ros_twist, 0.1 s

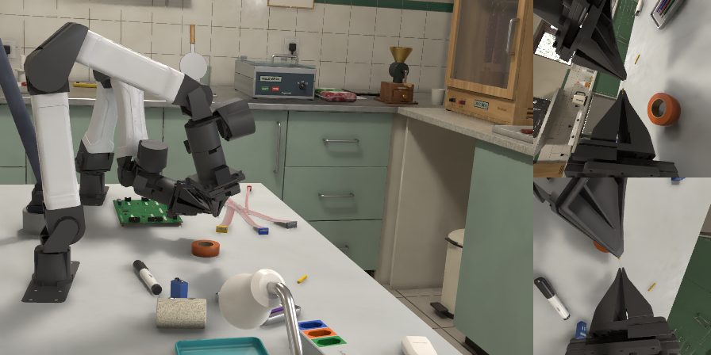R 346 -171 899, 29 13 -95, 88 36 31, 2. L 332 -136 890, 82 -55 -15, -25 -10 -96, 2. Camera 262 -1534 1277, 13 97 -22, 99 -12 6

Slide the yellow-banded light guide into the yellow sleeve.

right_twist: {linear: {x: 0.000, y: 0.000, z: 0.000}, angular: {x: 0.00, y: 0.00, z: 0.00}}
right_gripper: {position: 0.017}
left_twist: {linear: {x: 0.000, y: 0.000, z: 0.000}, angular: {x: 0.00, y: 0.00, z: 0.00}}
left_gripper: {position: 0.000}
